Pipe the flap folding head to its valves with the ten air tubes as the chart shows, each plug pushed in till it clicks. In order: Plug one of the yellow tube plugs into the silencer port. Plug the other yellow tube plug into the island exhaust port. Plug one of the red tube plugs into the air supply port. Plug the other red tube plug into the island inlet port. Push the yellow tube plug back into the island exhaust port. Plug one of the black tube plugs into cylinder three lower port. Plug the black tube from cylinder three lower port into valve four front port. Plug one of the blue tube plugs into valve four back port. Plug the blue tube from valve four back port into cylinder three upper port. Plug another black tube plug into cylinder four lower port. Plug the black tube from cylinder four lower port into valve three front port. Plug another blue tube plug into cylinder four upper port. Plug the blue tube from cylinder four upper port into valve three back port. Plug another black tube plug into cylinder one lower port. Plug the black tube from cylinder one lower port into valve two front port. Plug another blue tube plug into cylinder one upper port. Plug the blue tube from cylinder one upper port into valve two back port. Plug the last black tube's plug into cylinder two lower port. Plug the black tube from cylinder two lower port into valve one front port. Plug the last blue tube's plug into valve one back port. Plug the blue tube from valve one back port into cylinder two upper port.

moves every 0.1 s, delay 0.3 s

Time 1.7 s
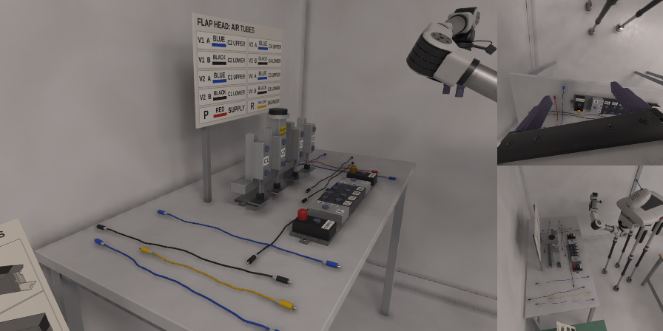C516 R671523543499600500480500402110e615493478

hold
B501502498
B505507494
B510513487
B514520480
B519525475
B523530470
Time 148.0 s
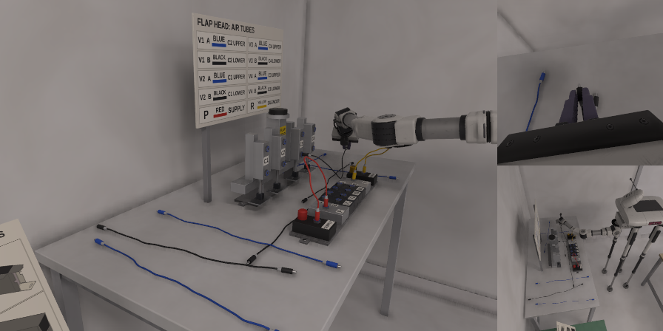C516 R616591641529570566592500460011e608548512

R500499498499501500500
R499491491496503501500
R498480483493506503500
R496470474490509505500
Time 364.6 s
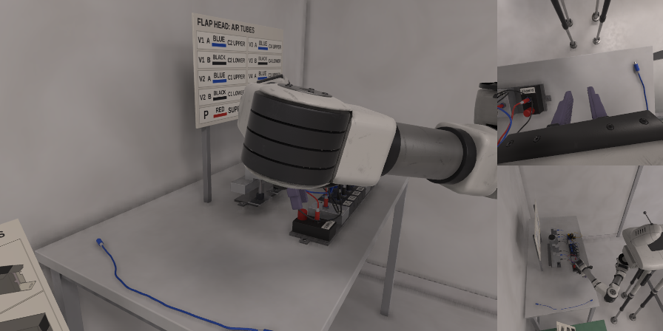C516 R527570417525596488456500410028e511516333

B504509500
hold
hold
hold
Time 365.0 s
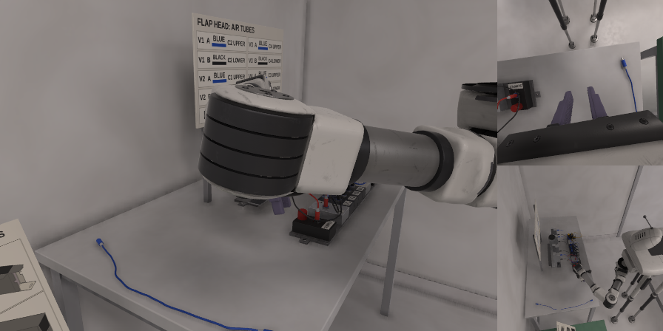C516 R518570411525596488456500410028e502516327

hold
hold
R497504488498499496500
R494510476496499492500
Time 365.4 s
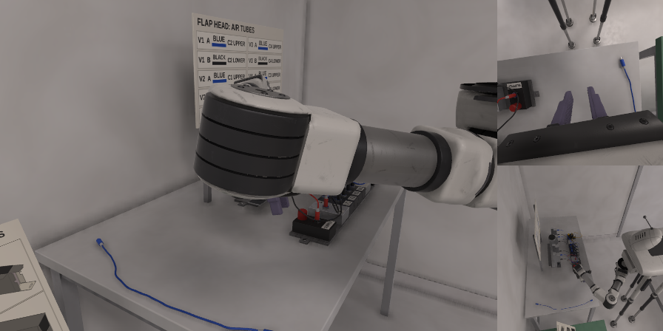C516 R519570411525596488456500410028e502516327

R489515469495498488500
R486516467493498485500e506507484
R485517467493497484500e506493489
R484516467493497485500e505487493
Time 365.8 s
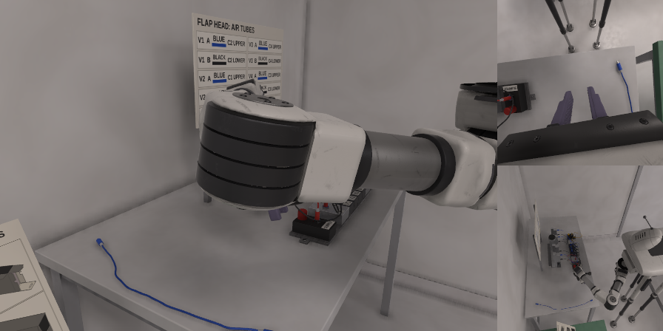C516 R517572404533593485457500410028e503520322

R483516467493498485500e503494496
R484516467493498484500e500494502
R486516470493497484500e498492507
R489517474494497486500e496499508
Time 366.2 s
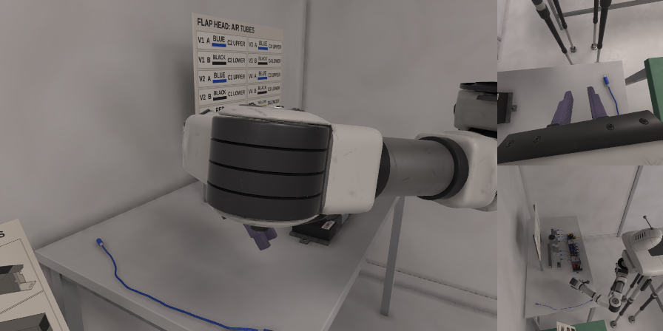C516 R510579390554581477461500408028e505518318

R495522480496499491500e497512502
R500527486e499516497
R504525492e500514496
R505519496e500508498
